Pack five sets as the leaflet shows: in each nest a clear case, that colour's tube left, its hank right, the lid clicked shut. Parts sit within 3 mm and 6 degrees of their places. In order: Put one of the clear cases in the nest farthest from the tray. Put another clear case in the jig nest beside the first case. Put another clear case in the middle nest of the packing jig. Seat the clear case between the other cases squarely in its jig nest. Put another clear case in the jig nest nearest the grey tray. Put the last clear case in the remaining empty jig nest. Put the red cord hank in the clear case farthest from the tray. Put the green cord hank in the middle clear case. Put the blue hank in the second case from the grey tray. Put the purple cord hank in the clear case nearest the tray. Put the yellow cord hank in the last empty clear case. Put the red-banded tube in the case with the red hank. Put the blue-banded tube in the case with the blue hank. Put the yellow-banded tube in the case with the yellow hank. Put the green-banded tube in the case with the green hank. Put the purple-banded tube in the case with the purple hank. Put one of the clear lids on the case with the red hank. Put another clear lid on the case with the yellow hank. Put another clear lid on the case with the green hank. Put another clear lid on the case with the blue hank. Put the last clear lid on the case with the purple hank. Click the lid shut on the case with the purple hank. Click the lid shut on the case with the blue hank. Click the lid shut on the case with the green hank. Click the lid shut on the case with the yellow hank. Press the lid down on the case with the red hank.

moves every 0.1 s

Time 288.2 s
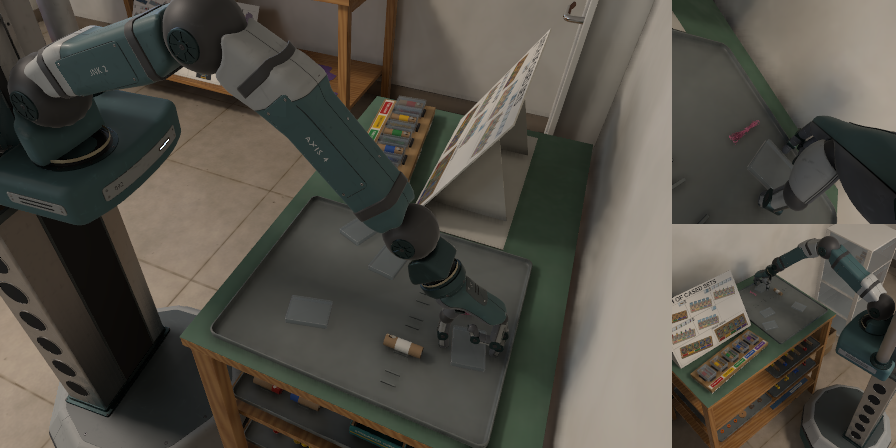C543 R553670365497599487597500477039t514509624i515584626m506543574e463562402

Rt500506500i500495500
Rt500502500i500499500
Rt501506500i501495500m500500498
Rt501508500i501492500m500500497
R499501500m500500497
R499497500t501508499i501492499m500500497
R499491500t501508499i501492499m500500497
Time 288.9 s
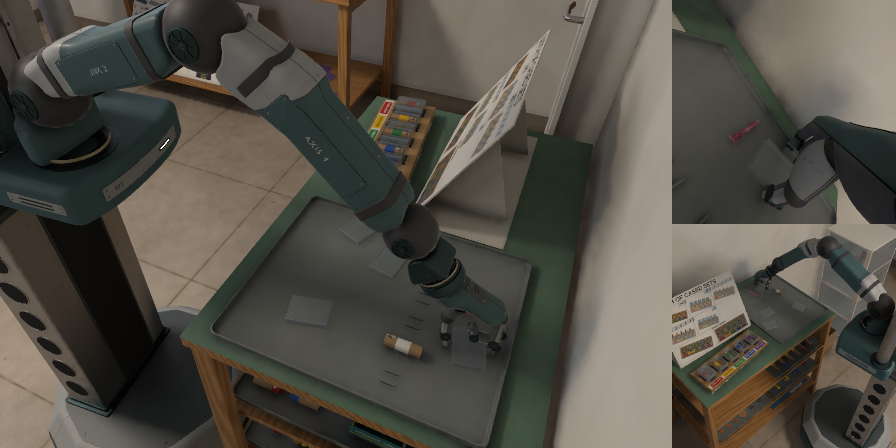C543 R553669365497599487597500477031t515515624i515579626m506544571e463561402

R500483500t500508499i500492499m500500497
R500479500m500500497
R500479500m500500497
R500483500m500500497
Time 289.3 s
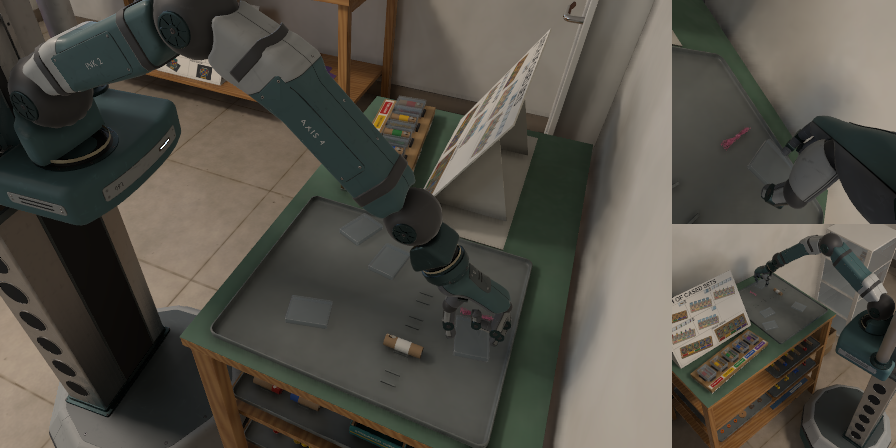C543 R553662365497599487597500477030t515515624i515578625m506544567e460557403

R500490500m500500497
hold
Rm500501498
hold
R499499501
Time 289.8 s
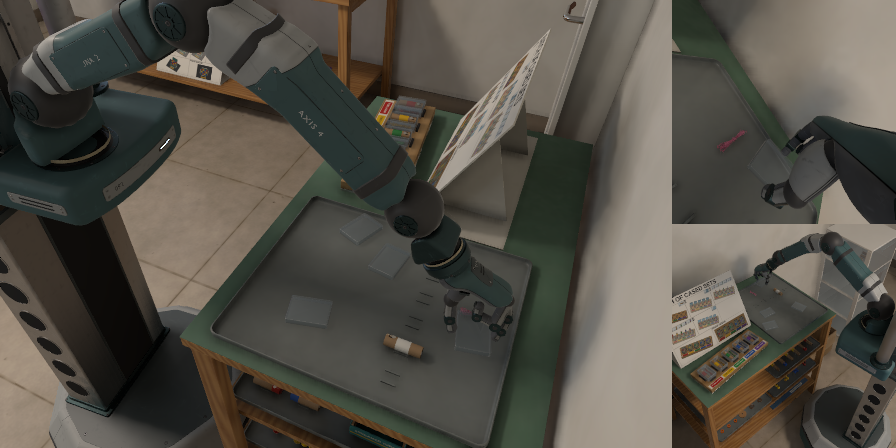C543 R553660365497599487597500477031t515515624i515578625m506544563e460555403

R493494509499498500500
R487487520499496500500
R482482536498493500500
R480481549497490500500
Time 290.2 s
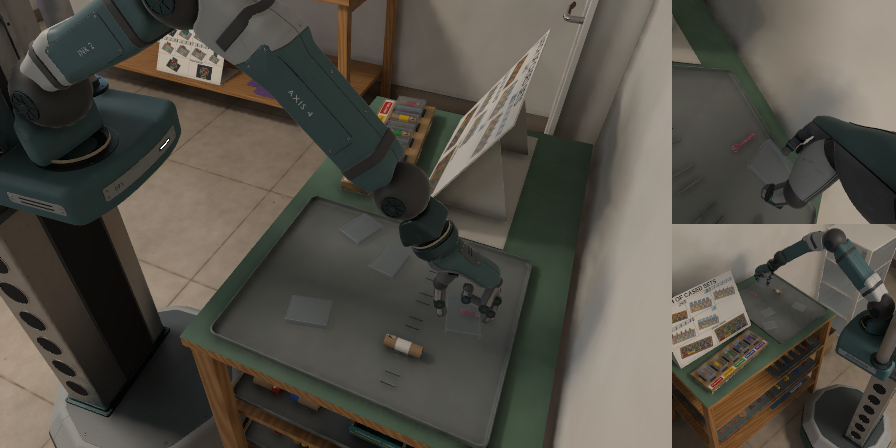C543 R549655373498599485598499482031t515515624i515578625m506545563e456548407

R480483560495486499500
R482485565495484499500
R484489568494482500500
R487491569494481499500
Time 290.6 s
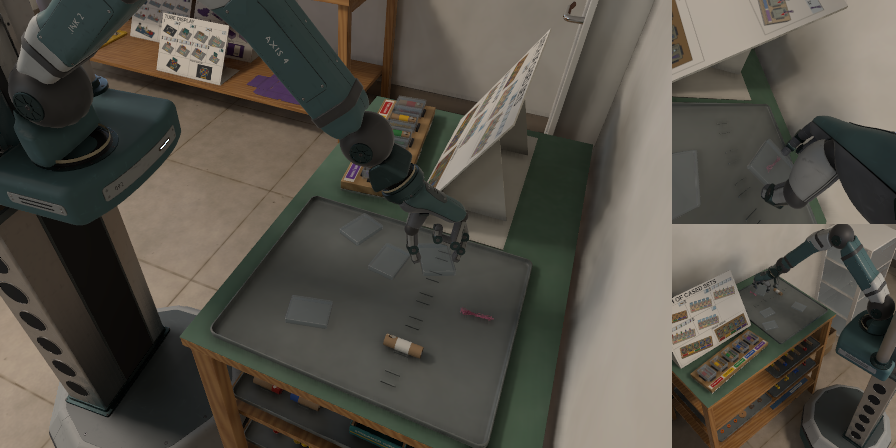C543 R541649397504598478600497504031t515515624i515578625m506545563e449536418

R488493571494480499500
R489494572494479498500
R490495572494479498500
R491496572494479498500
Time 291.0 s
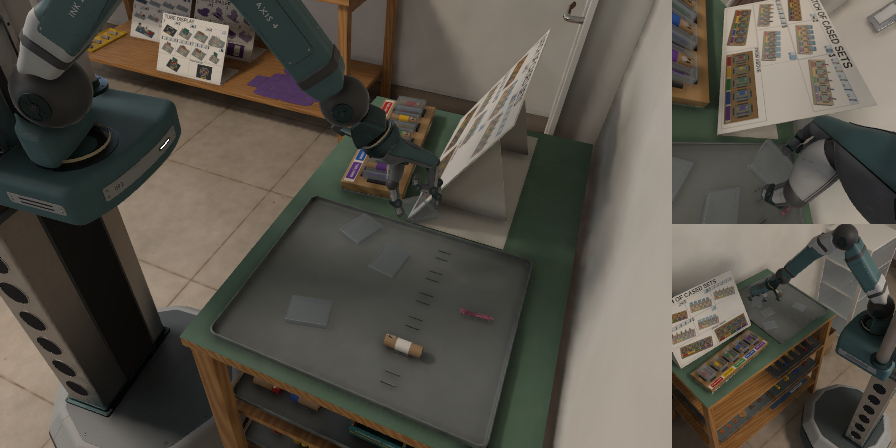C543 R537646425514595471594496533031t515515624i515578625m506545563e445530430

R492497572494478497500
R493498573494478496500
R494499573494478496500
R495500573494479496500
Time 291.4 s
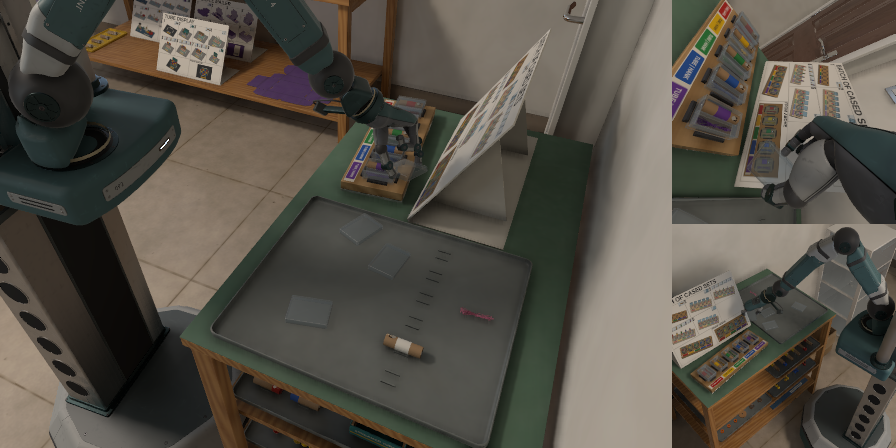C543 R534645452528591469580496559031t515515624i515578625m506545563e442529440

R496501573494479496500
R497502573495479495500
R498502574495480495500
R499503573495481495500
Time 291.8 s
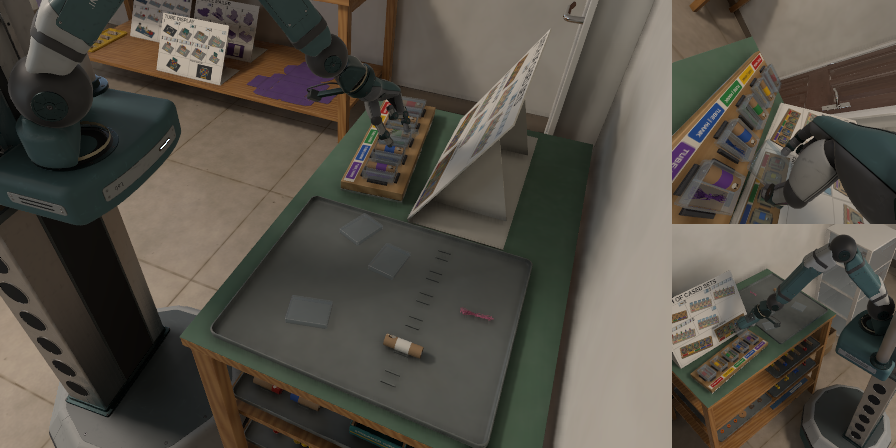C543 R534645481542586471560498580031t515515624i515578625m506545563e443532451

R502505572496482495500
R504507571496483495500
R507508565497485495500
R509508556498489496500
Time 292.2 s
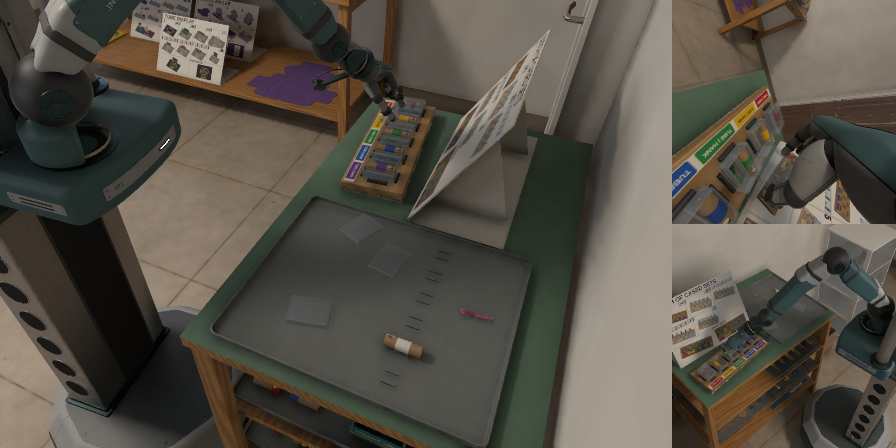C543 R536648508554581477540500592031t515515624i515578625m506545563e446539462

R509506540499493498500
R507505525500496499500
R504503514
R502501507
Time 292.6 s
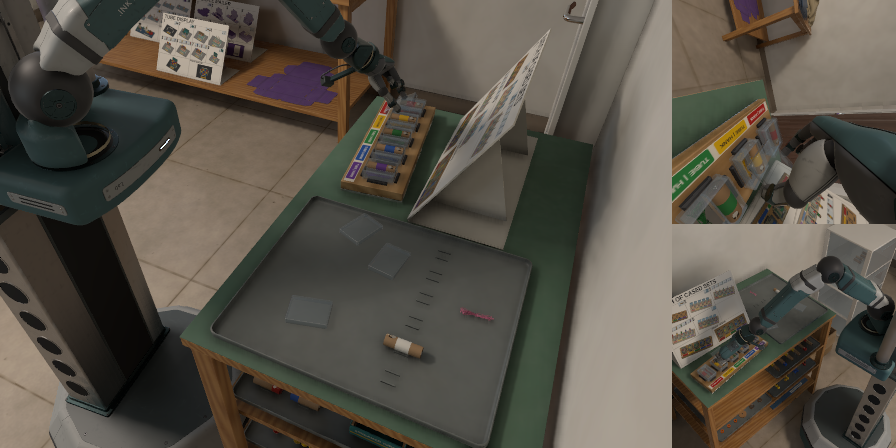C543 R539650519557580480533500594031t515515624i515578625m506545563e448544468

R500500504
R500500502500499499500
hold
hold
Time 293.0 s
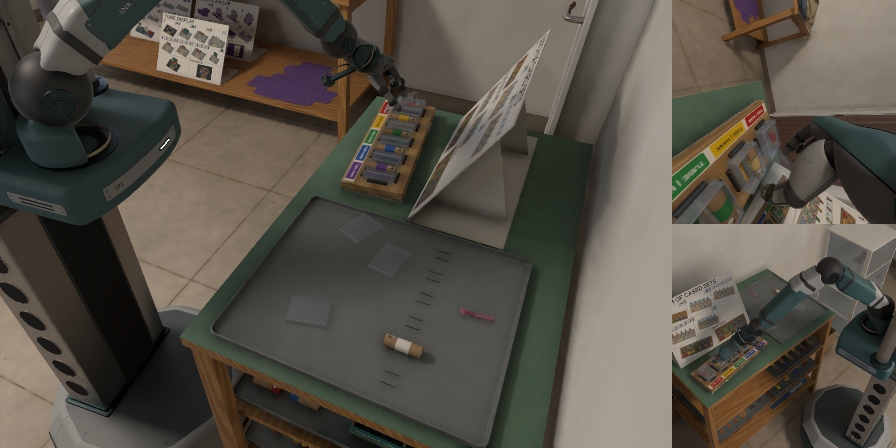C543 R539650520558579480533500595031t515515624i515578625m506545563e448545468

Rt499508499i501492499
hold
hold
R500507500
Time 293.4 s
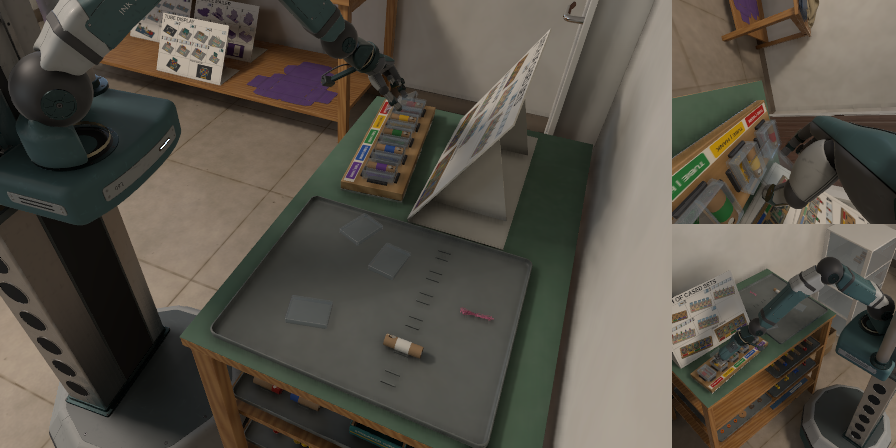C543 R539650520558579480532500595031t514515624i515578625m506545563e448545468

R500514501500500501500
R502517500
R503514499500500500500
R504510498500500499500
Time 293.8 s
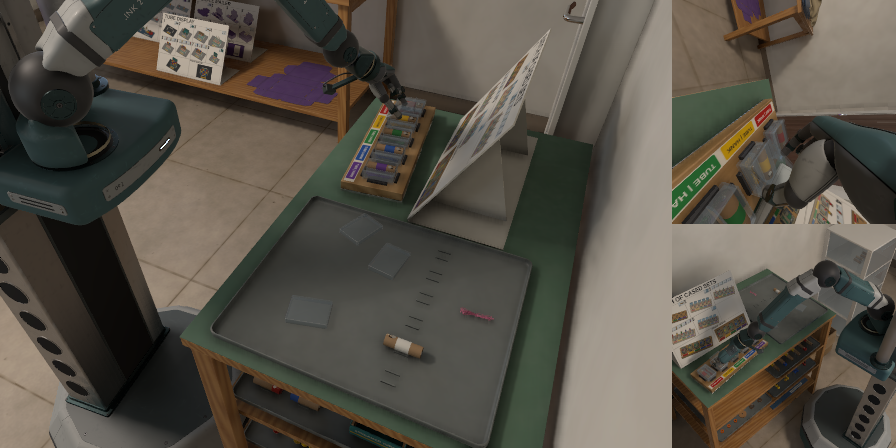C543 R540656520557580480533500594031t514515624i515578625m506545563e451548470

R504507498
R504505499500500499500
R504505499
R504505499500500499500
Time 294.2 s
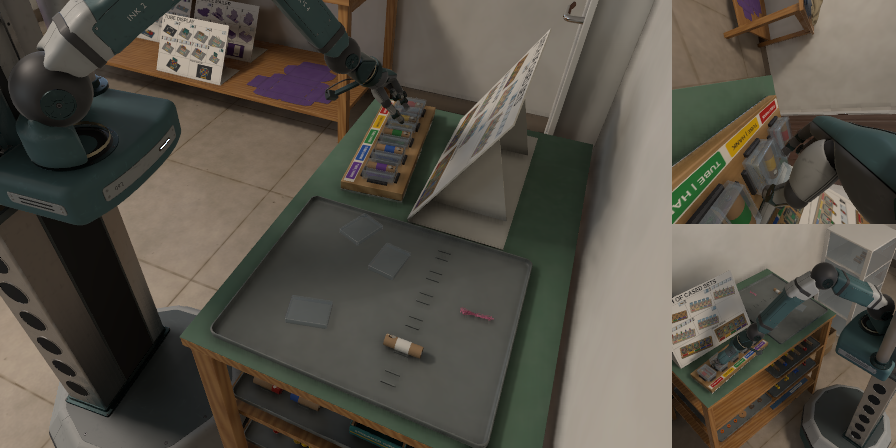C543 R542658520558579480533500594031t514515624i515578625m506545563e452551470

R503506499
R501505499
R500504499
R500502500
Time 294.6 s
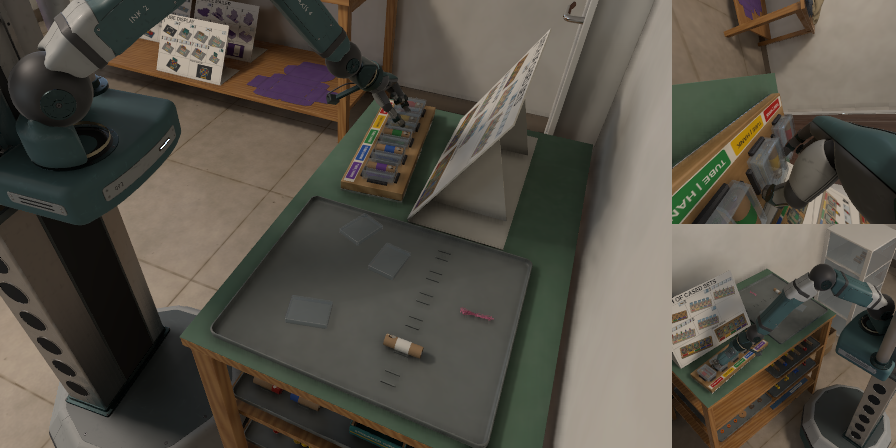C543 R542660520558579480533500594031t514515624i515578625m506545563e453552470

R500501500
Rt501508499
hold
Rt501506500i501495500
Rt500502500i500498500
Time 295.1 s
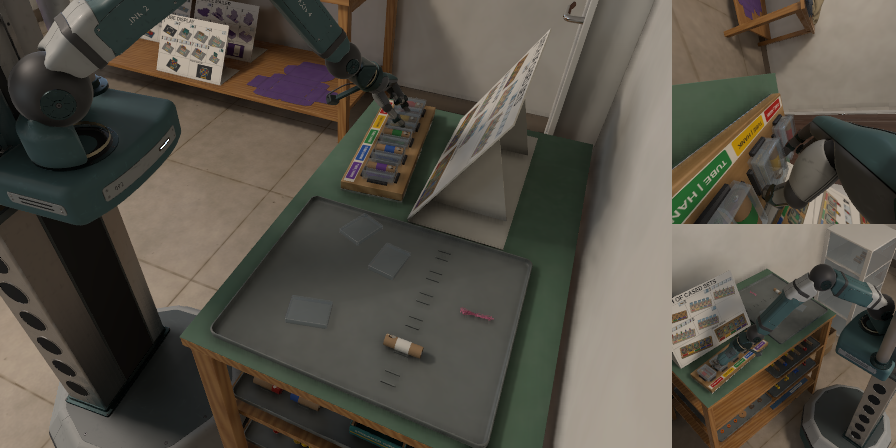C543 R542660520558579480533500594031t514515624i515578625m506545563e453552470

Rt500499500i500501500
Rt500497500i500503500
Rt500497500i500503500
hold
Rm500500501
R500500500t500499500i500502500
R500498500
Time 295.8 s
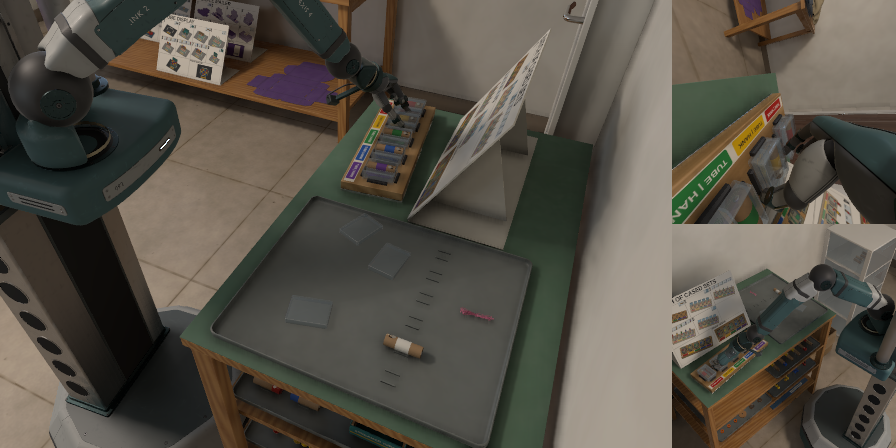C543 R542661520558579480533500594036t514512624i515581625m506545564e453552470

R500489499
R499479494501501500500
R497477475504507503500m500499504
R494481455507514506500t501497500i500503500m500499507
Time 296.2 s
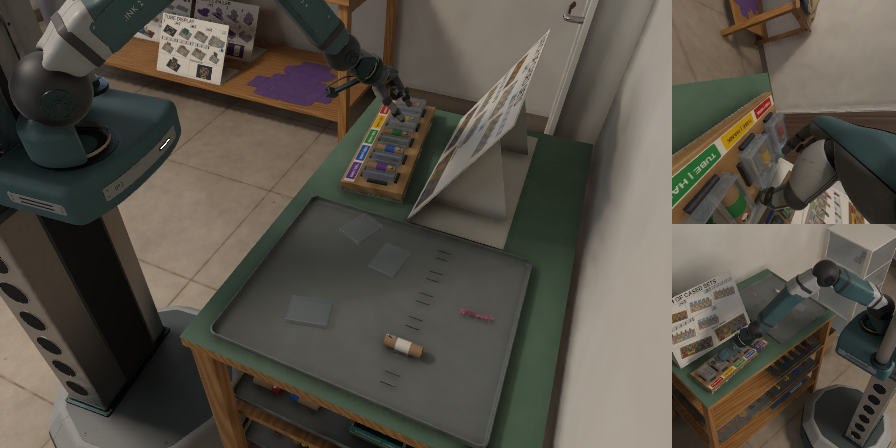C543 R541654516557580479536498593037t514511624i515583625m506544565e451547467

R493487444511520509500m500499507
R493491442513523510500i500502500m500500506
R494495442514524510500
R495497443513524509500m500500502
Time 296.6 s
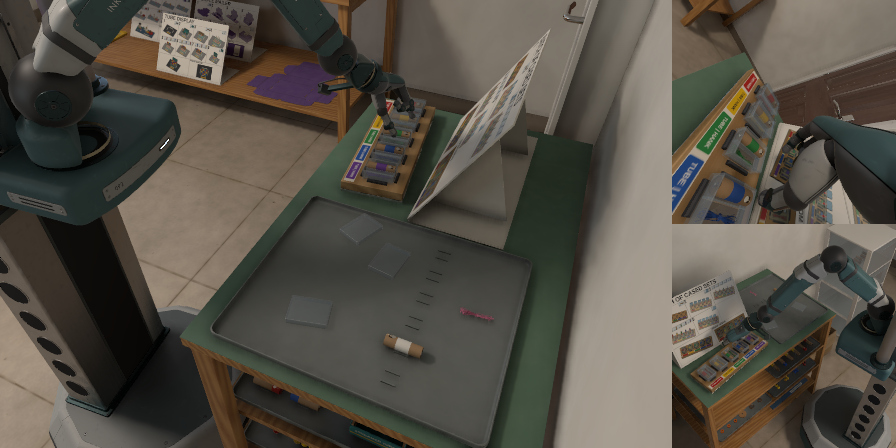C543 R538650494539590480563490577041t515509624i515585625m506543573e448538457

R495498444514524509500m500500501
R495498445514525508500
R494499446514525508500
R494501446513525507500
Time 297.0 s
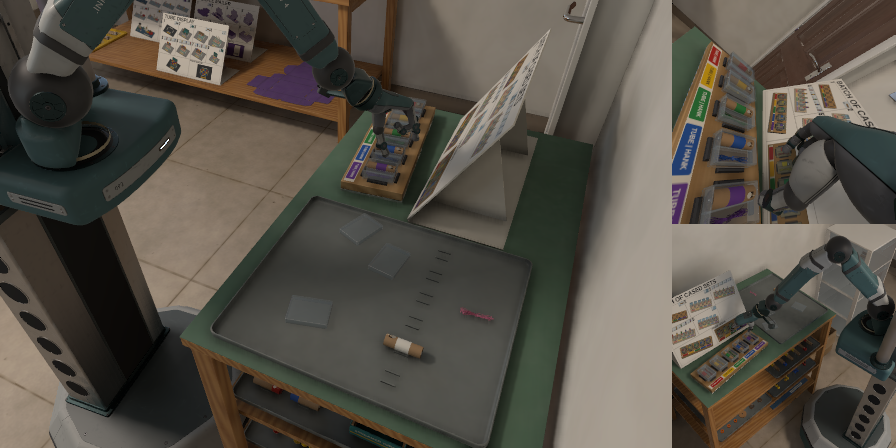C543 R535650473523597488587486548041t515508624i515585625m506543574e446533447

R494501446513525506500
R494502446513525505500
R494503447513525505500
R493505447513525505500
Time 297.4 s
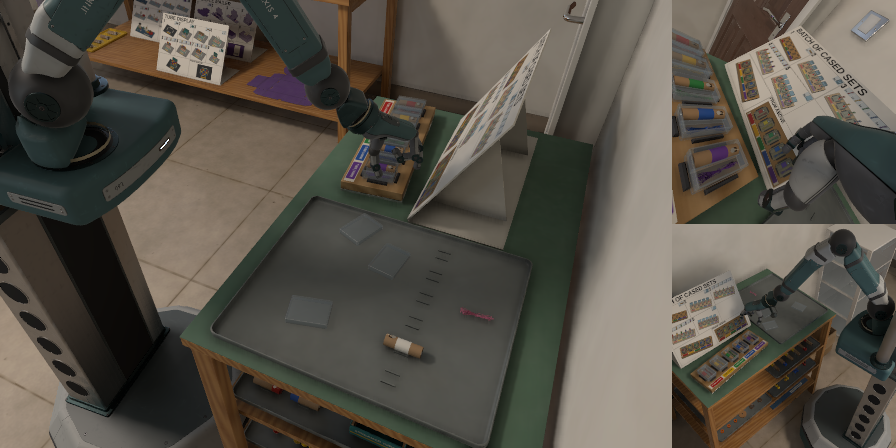C543 R532651452513599501598487512041t515508624i515585625m506543574e445531438

R493506447513525504500
R493507446513526503500
R493508446513526502500
R492511446512525502500
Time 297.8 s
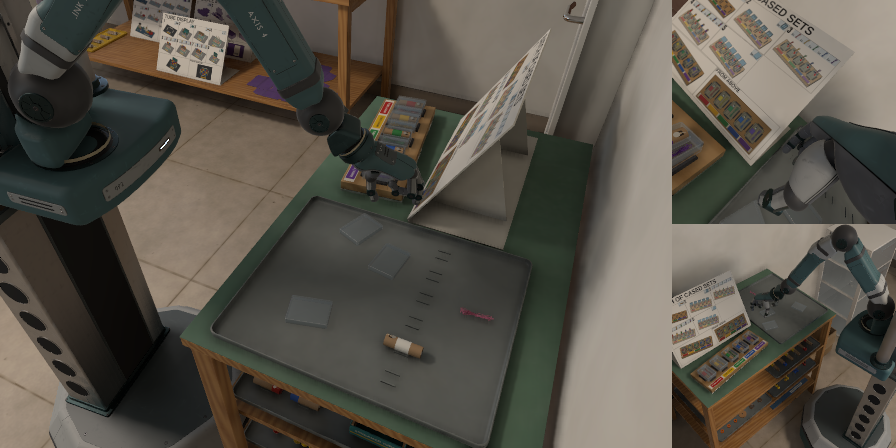C543 R529654432511598516596493474041t515508624i515585625m506543574e445531430

R491514448510523501500
R492516452509520501500
R494514465506514500500
R496511478502508500500
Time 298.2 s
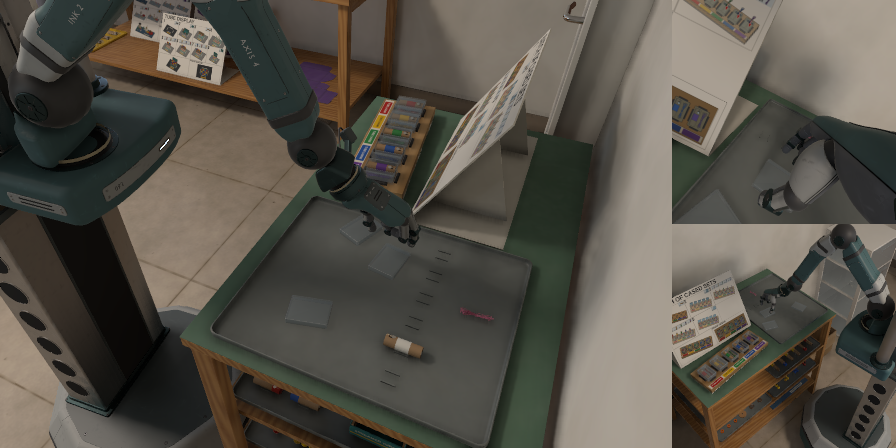C543 R526659415516596525585500447041t515508624i515585625m506543574e448534422

R498507488500503500500
R499504493500501500500
R499502496500501500500
hold
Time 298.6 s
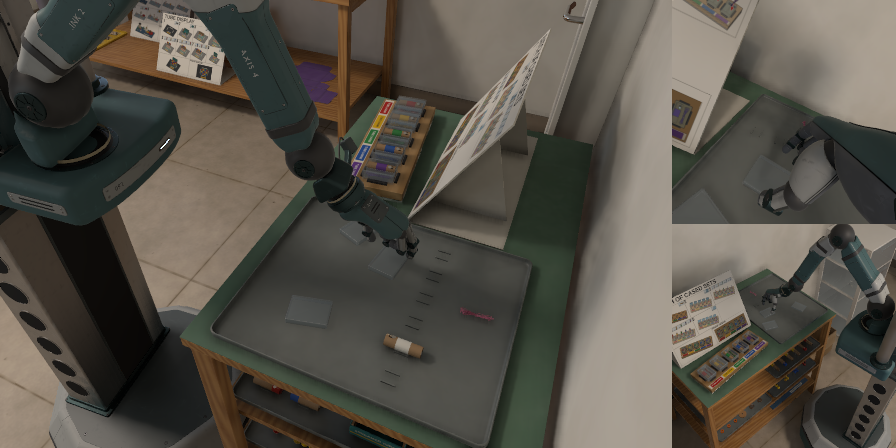C543 R526661412516595525583500445041t515508624i515585625m506543574e449535420

hold
R500500499
hold
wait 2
R500509500
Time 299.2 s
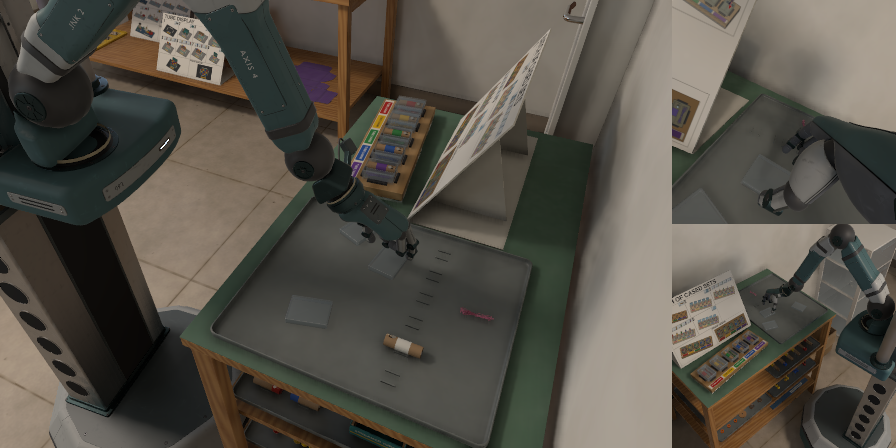C543 R525662411517595525583500444041t515508624i515585625m506543574e449535420

R501518500
R501522500
R500519500
R499511500
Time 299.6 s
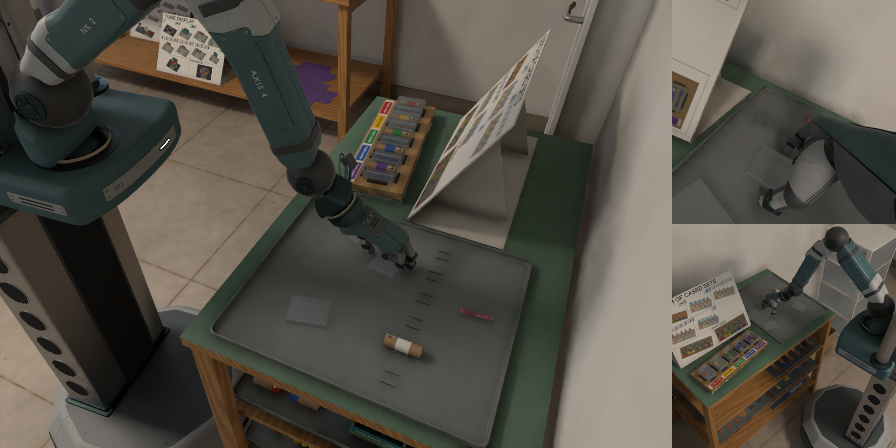C543 R526670411516595525583500444041t515508624i515585625m506543574e454540419

hold
Rt500506500i500494500
Rt500502500i500498500
Rt500507500i500494500m500500499
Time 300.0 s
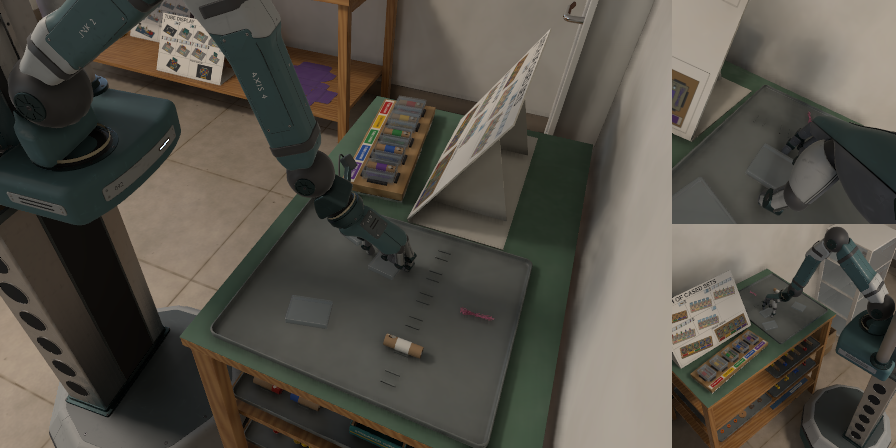C543 R525670411516595525583500444039t515509624i515583625m506543574e454541419

Rt501510500i501492500m500500497
R500501499499499500500
R501502499497497501500t500509499i500493499m500500497
R501502500496494502500t499510499i500494499m500500497
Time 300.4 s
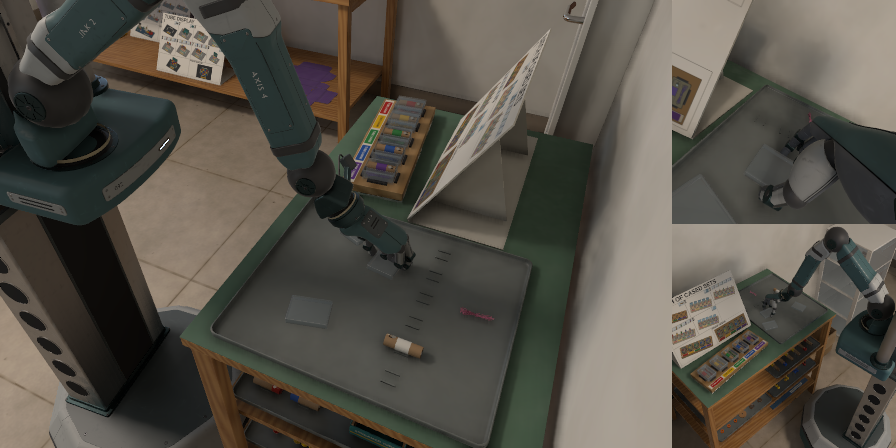C543 R526670411515596523585500447032t517513624i515576625m506543570e454541419

R502501500495492503500m500500497
R501501500494491503500m500500497
R501501500493490503500t498510499i501494499m500500497
R501501501492488504500m500500497
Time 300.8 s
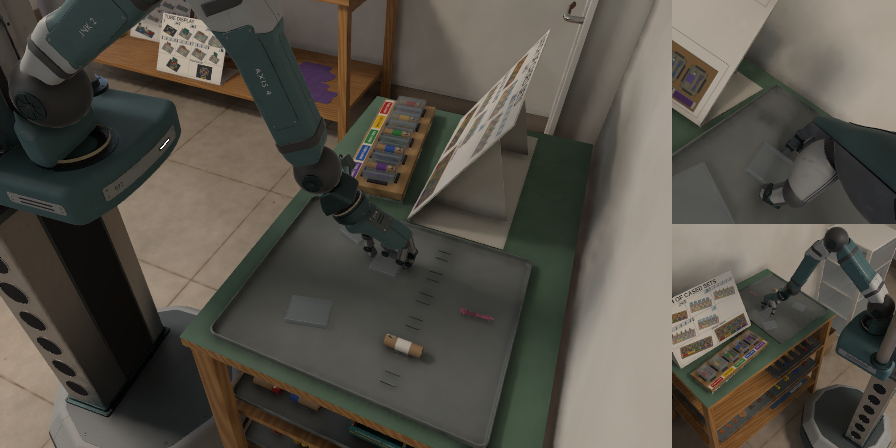C543 R526670411507598516591500458031t518514624i515577625m506544566e454540420

R501501501490486504500t497509499i501493499m500500497
R501501501490485503500
R500501502490485503500t496508499m500501498
R500501502490485502500
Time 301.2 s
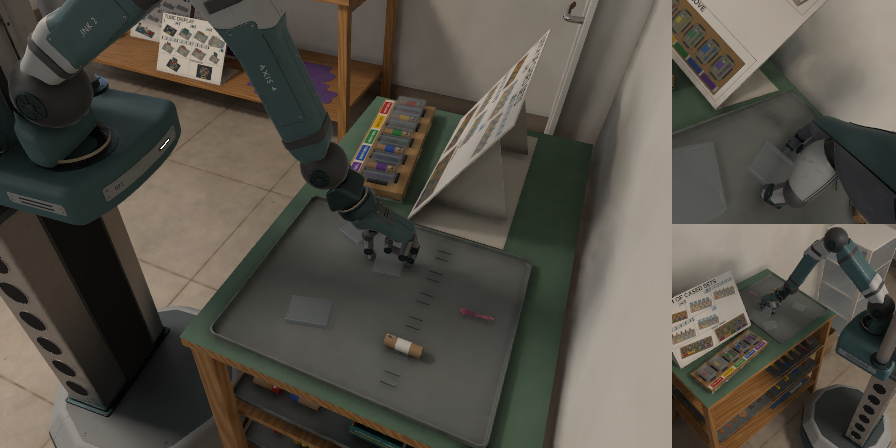C543 R526670411501600503597500477031t515515624i515578625m506544563e454540420

R500501502490485502500
R501501503490485502500
R500501503490486501500
R500501503490486500500t501508500i501492500
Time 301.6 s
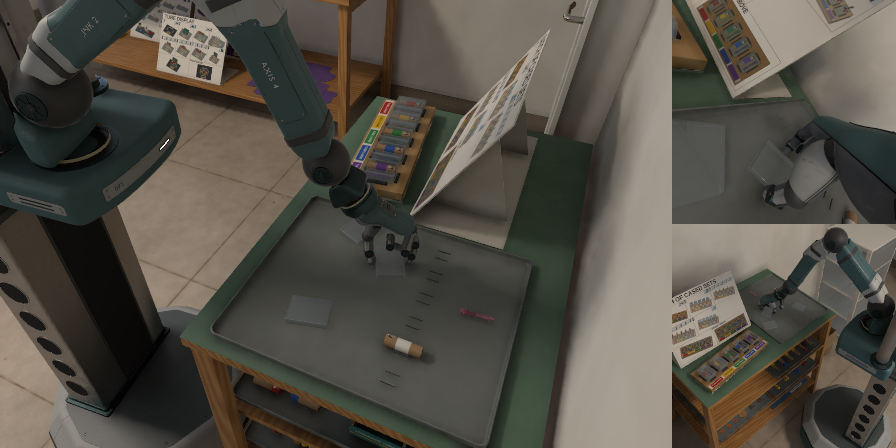C543 R526670411500599489600500497031t514515624i515578625m506545563e454540421

R499501502491488500500
R500501502493490500500
R500502501494491500500
R499502501494492500500t499505499i501494499
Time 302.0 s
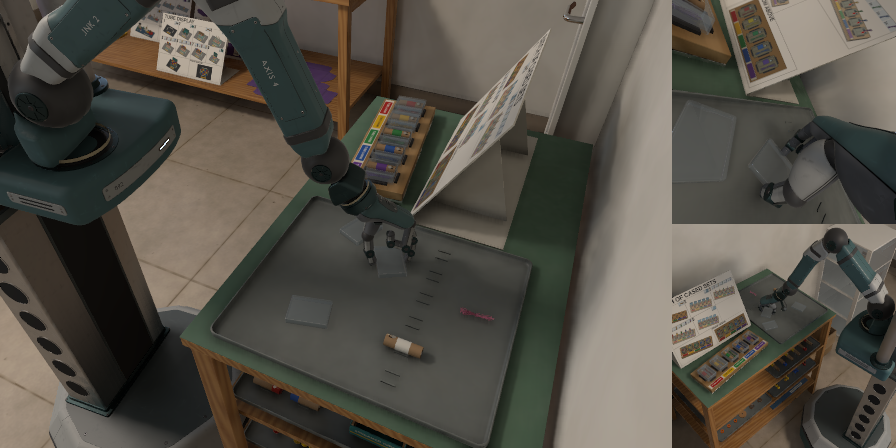C543 R526670412502598479599500511031t517515625i516578626m506545563e454540422

R499502501t499502500i500498500
Rt499499500i500501500
Rt499497500i500503500
hold
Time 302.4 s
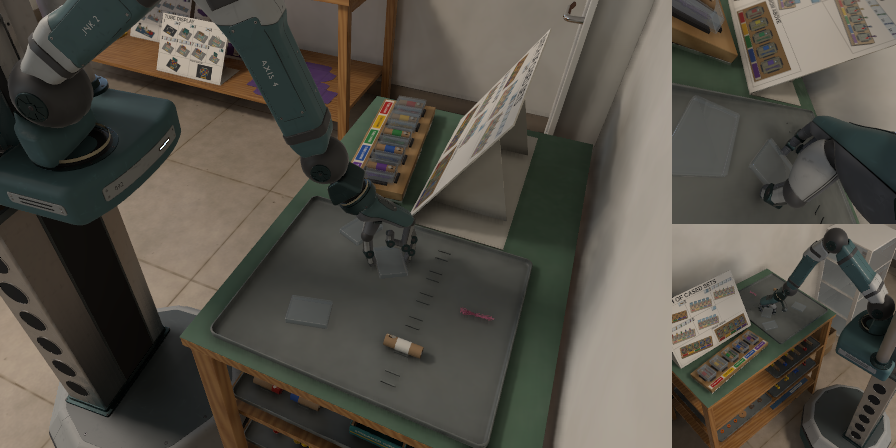C543 R526670412503597477599500514033t516514624i515580625m506545563e454540422

Rt500498500
Rt499502500i500498500m500499511
Rt499506500i500494500m500499510
R500500500t500509499i501491499m500500504
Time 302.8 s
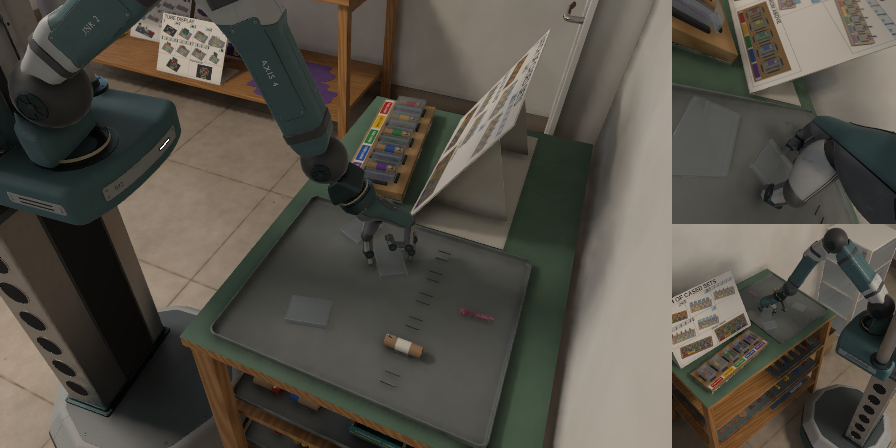C543 R526670412503597477599500514031t516515624i515579625m506543572e454540422

R500496500m500500497
R500491500t500509499i501492499
R499484500m500500497
R500479500m500500497
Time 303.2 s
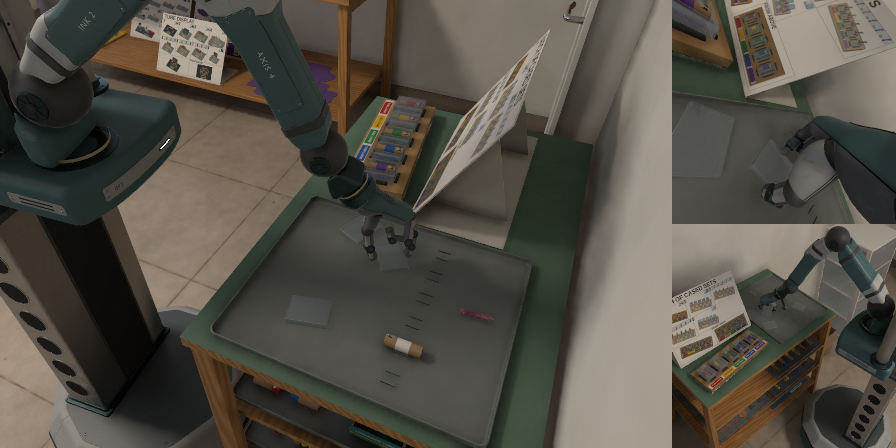C543 R526665412503597477599500514030t515516624i516578625m506543568e452538423

R500480500m500500497
R500483500
R500490500t501509499m500501498
hold
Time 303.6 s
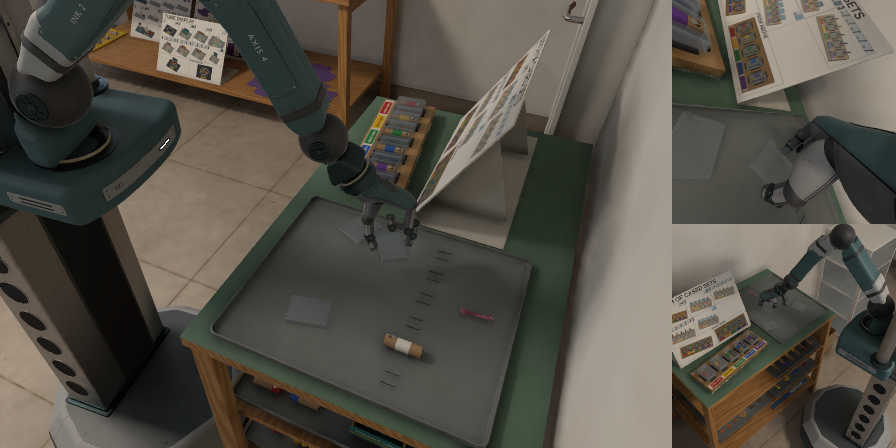C543 R526659412503597477599500514030t515516624i516578625m506544565e448534423

hold
Rm500501498
R500498502499499500500
R500492508499497499500
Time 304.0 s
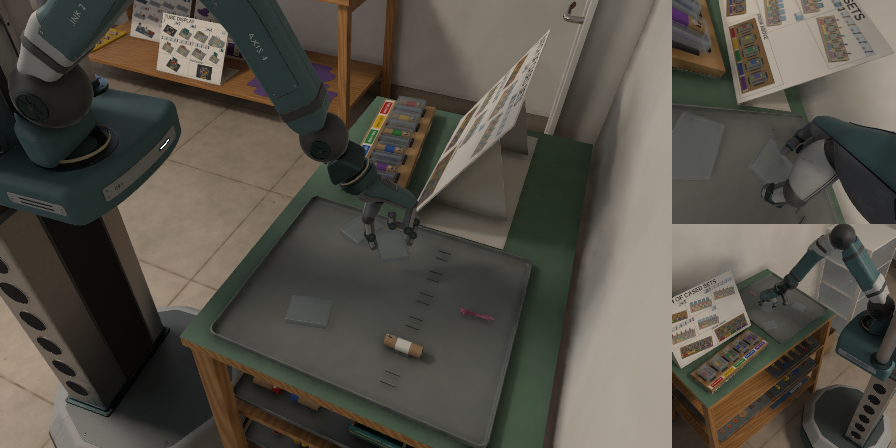C543 R526659412503597477599500515031t515516624i516578625m506545563e448534424

R501484518499494499500
R502479533497489498500
R502478546495484497500
R503480556493480496500
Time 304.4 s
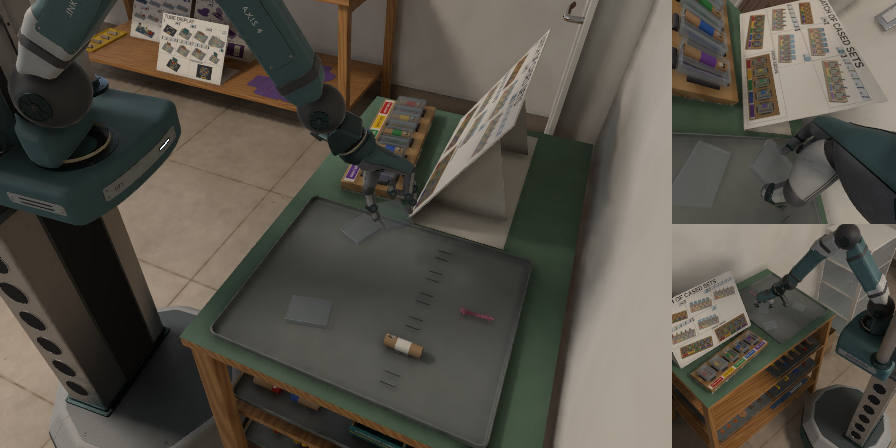C543 R527651426511596473595498532031t515516624i516578625m506545562e443529429

R503484561492478495500
R503488565492476494500
R503492566491476493500
R503494567491476493500
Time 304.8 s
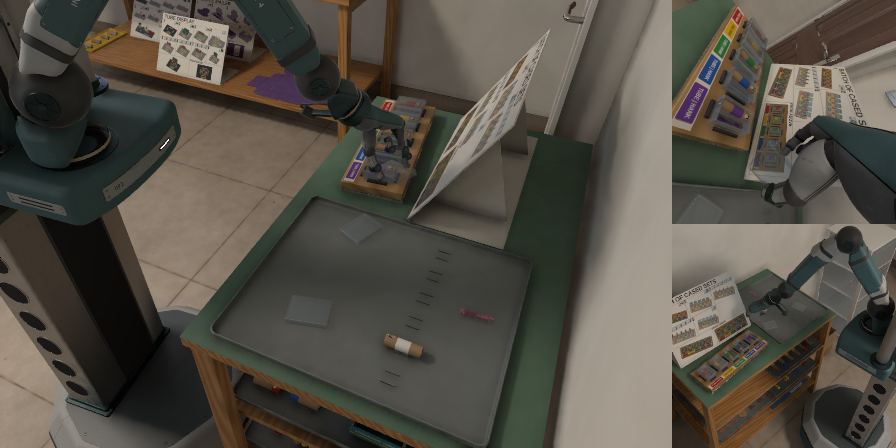C543 R529646451529590467579497561031t515516624i516578625m506545562e440527439

R503497567492477492500
R502499568492477491500
R502502567492478491500
R502504567492478491500
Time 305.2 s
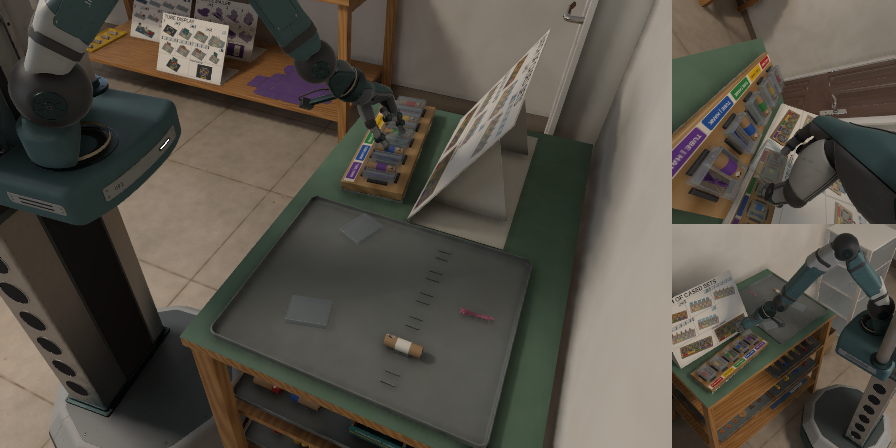C543 R531645477550581469555498583031t516516624i516578625m506545562e441530449

R502507565493480491500
R502508559494483492500t502508499i500492499
R502509550496486493500
R501509535498491495500
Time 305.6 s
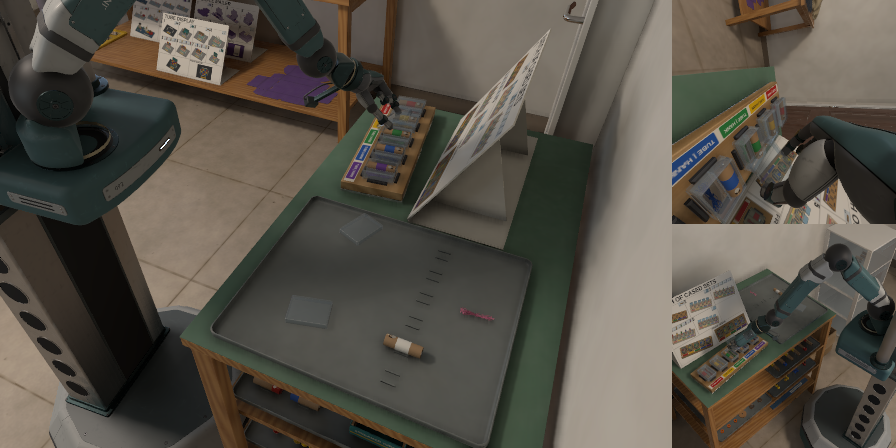C543 R533648499564573476535500594031t517516624i515578625m506545562e444535459

R500507522499495498500
R499504512
R499502507500499500500
hold
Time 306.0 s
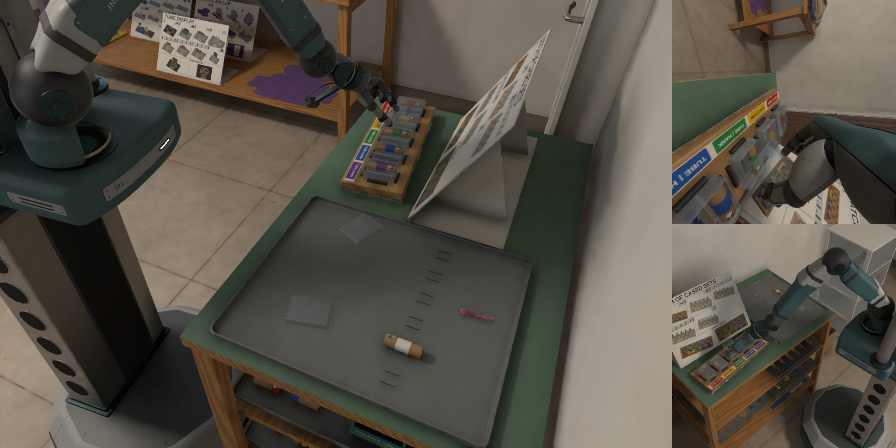C543 R533650504565572478532501595031t517516624i515578625m506545562e446538462

R500501502
hold
Rt499508499
R499500500500500499500
hold
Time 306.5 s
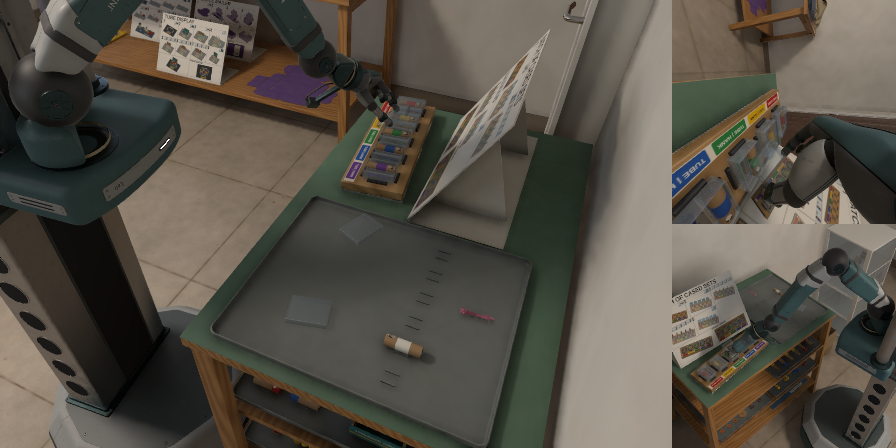C543 R533650504566572478532500595031t516516624i515578625m506545562e446538462

hold
R501500500500500500500
R501501500
R501507500
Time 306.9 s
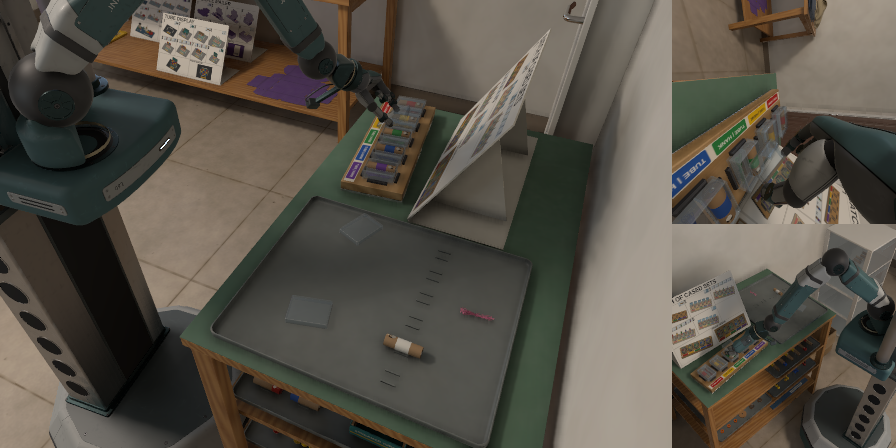C543 R533650504566572478532500595031t516516624i515578625m506545562e446538462

R501513500
R503516499
R504513498500500499500
R505509498
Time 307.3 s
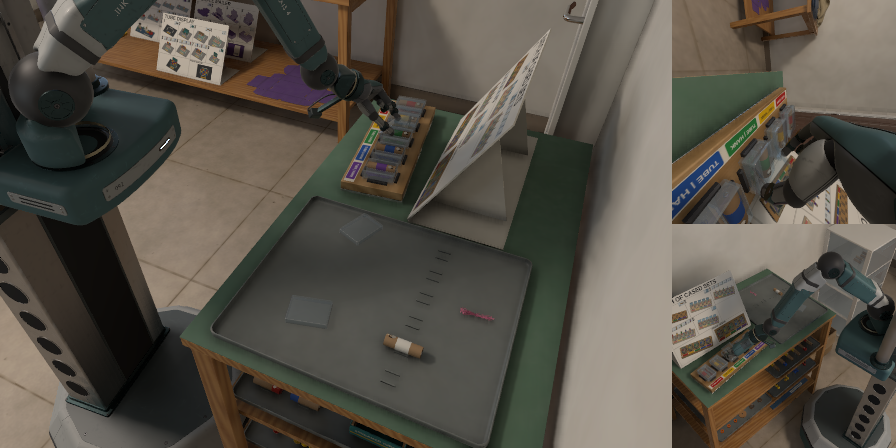C543 R534656504567571478532500595031t516516624i515578625m506545562e449542464

R505506498500500499500
R504506498500500499500
R504505498
R504506498500500499500
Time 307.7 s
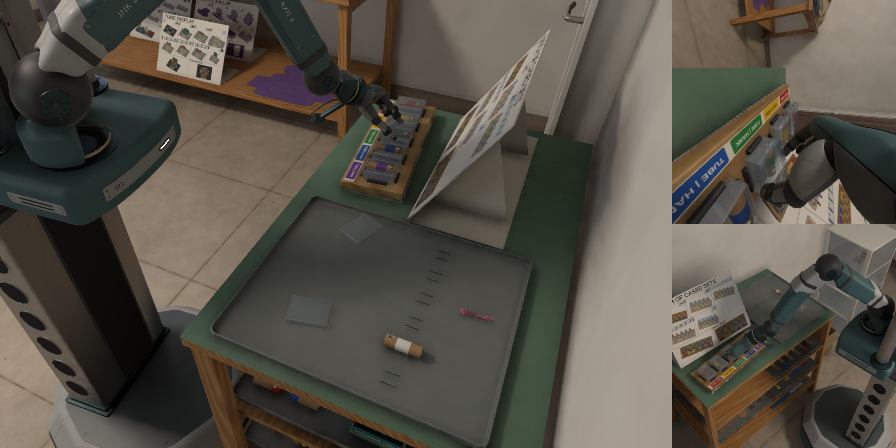C543 R536658503567570477532500595031t516516624i515578625m506545562e451545464

R503506499
R501506499
R500504500
hold
